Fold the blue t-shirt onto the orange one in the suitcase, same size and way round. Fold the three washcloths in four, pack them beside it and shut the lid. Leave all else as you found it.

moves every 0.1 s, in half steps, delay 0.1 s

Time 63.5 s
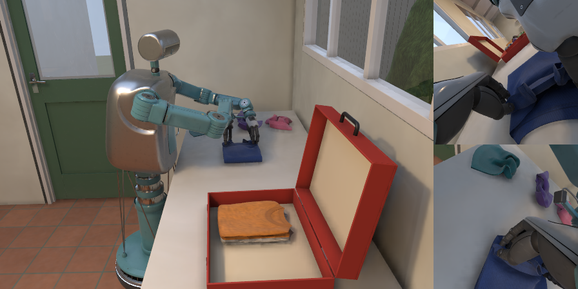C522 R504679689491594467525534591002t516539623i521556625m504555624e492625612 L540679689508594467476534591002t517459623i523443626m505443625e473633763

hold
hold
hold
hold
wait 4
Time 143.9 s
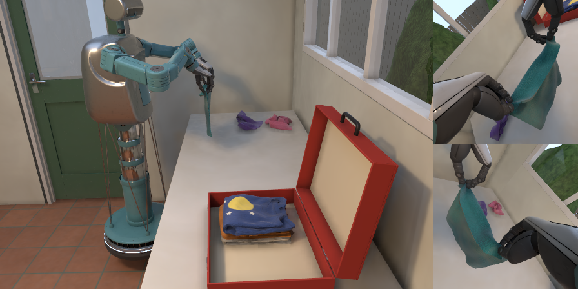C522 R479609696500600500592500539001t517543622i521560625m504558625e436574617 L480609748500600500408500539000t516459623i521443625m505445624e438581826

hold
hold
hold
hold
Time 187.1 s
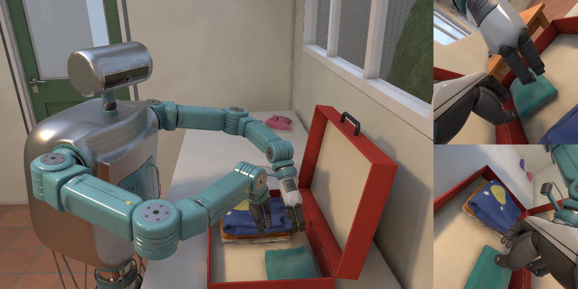C522 R525654465513598485533510594028t515525624i521569625m504569625e463605398 L549656474517598494487508599028t515475625i521432625m504432625e512605567

R468470451514534507500 L471468522502478512500
R466472448514534507500t500499500i500501500m500501500e454488440 L470468523502478512500
R465472446515534508500e451486442 L470470526503476513500
R465474446515534508500t500499500 L471470527502476514500
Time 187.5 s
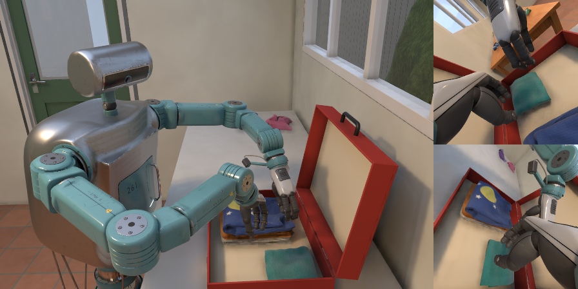C522 R518647454505600493555503583030t515525624i521569625m504569625e454603385 L543649480510600498470505595030t515475625i521431625m504431625e511601573

R467474446512534508500 L471472527502476514500
R470476449511536507500 L474472528502476512500
R471474454507536505500 L477470525502476509500e494476521
R471474457503536503500 L478472527501476507500
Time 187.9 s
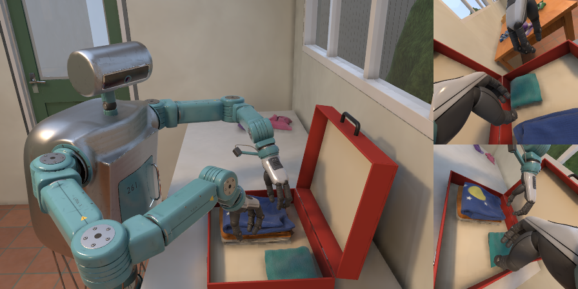C522 R511642444500600500575500566030t515524624i521570625m504570625e443601376 L537643485502600500453501588030t515476625i521431625m504431625e510597578

R475474458500536500500 L481474527500476503500
R478478459500536500500 L481476527501476502500
R478480459500534500500 L482476526500476500500
R478480461500532500500 L484478524500478500500
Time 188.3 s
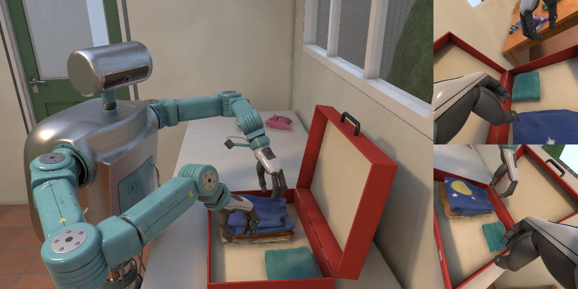C522 R506638436500600500588500548030t515524624i521570625m504570625e437599372 L533638490500600500440500580030t515476625i521431625m504431625e508594582

R479482463498530501500 L484480524500478500500
R481484466498528501500 L485482523501480502500
R483486467500526500500 L488484523501482502500
R484486469500524500500 L490486522500482500500
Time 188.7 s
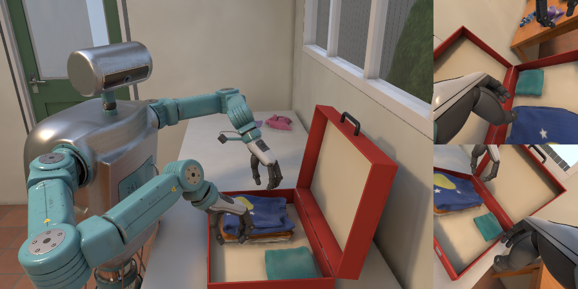C522 R501633427500600500597500525030t515524624i521570625m504570625e429596368 L530634496500600500427500569030t515476625i521431625m504431625e506592586

R487488472500522500500 L490488519500484500500
R490492479500516500500 L492490515500488500500
hold
R500500497498502501500
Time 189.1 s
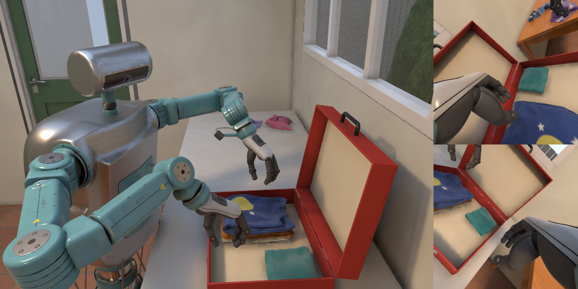C522 R499632423501600500599499514030t515524624i521570625m504570625e425596366 L528632499500600500421501562030t515476625i521431625m504431625e505591588

hold
R500500500
hold
B500503501
B499508502
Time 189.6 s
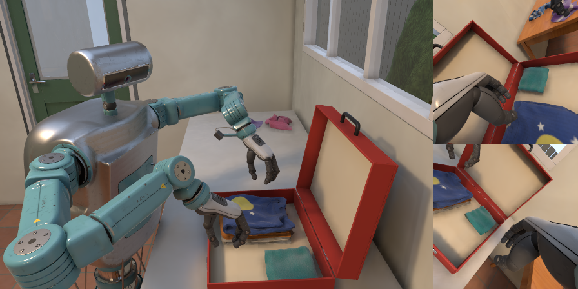C522 R499632423500600500599500514030t515524624i521570625m504570625e426595367 L528632499500600500421500562030t515476625i521431625m504431625e505591588

B498513503
B497518504
B496524506
B496529507
